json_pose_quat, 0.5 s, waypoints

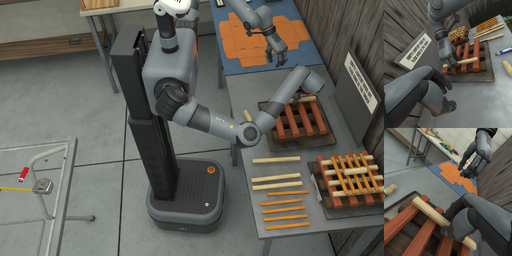R 553 102 928, 0 0 -100, -25 97 0, 14, tips 17 32 124, 25 62 125, 6 62 125, -14 43 56. L 463 266 1003, 1 0 -100, -77 63 -1, 27, tips 17 -25 124, 25 -69 125, 6 -69 124, -13 -40 67. Base. Camera 350 -1026 2100, -15 61 -77, 99 14 -9
{"right": {"position": [0.553, 0.102, 0.928], "rotation": [0.002, 0.127, -0.992, 0.000], "gripper": 0.014, "thumb": [0.017, 0.032, 0.124], "index": [0.025, 0.062, 0.125], "middle": [0.006, 0.062, 0.125], "ring": [-0.014, 0.043, 0.056]}, "left": {"position": [0.463, 0.266, 1.003], "rotation": [0.004, -0.428, 0.904, -0.003], "gripper": 0.027, "thumb": [0.017, -0.025, 0.124], "index": [0.025, -0.069, 0.125], "middle": [0.006, -0.069, 0.124], "ring": [-0.013, -0.040, 0.067]}, "base": [0.000, 0.000, 0.000]}

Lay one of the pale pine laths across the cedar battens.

{"right": {"position": [0.553, 0.098, 0.952], "gripper": 0.025, "thumb": [0.017, 0.025, 0.124], "index": [0.025, 0.069, 0.125], "middle": [0.006, 0.069, 0.125], "ring": [-0.014, 0.042, 0.057]}, "left": {"position": [0.464, 0.266, 1.003], "gripper": 0.028, "index": [0.026, -0.069, 0.125]}, "base": [0.000, 0.000, -0.001]}
